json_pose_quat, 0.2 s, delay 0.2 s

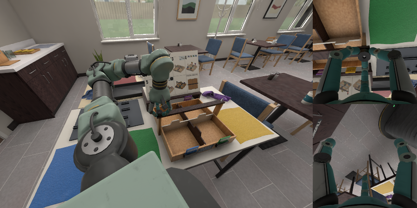R 335 -407 241, 0 0 -100, 0 100 0, 142, tips 0 -82 147, 71 41 147, -71 41 147. L 275 379 179, 0 0 -100, -99 -16 0, 27, tips 0 20 145, 19 -11 146, -20 -12 146. Base. Head 58 40. Camera 69 72 546, 40 65 -64, 85 -53 0
{"right": {"position": [0.335, -0.407, 0.241], "rotation": [0.001, 0.000, -1.000, -0.001], "gripper": 0.142, "thumb": [0.000, -0.082, 0.147], "index": [0.071, 0.041, 0.147], "middle": [-0.071, 0.041, 0.147]}, "left": {"position": [0.275, 0.379, 0.179], "rotation": [0.001, -0.761, 0.648, 0.001], "gripper": 0.027, "thumb": [0.000, 0.020, 0.145], "index": [0.019, -0.011, 0.146], "middle": [-0.020, -0.012, 0.146]}, "base": [0.000, 0.000, 0.000], "head": [1.012, 0.699]}

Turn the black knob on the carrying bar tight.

{"right": {"position": [0.335, -0.406, 0.241]}, "left": {"position": [0.275, 0.380, 0.179], "rotation": [0.000, -0.763, 0.646, 0.002], "gripper": 0.041, "thumb": [0.000, 0.028, 0.146], "index": [0.025, -0.015, 0.146], "middle": [-0.025, -0.015, 0.146]}}
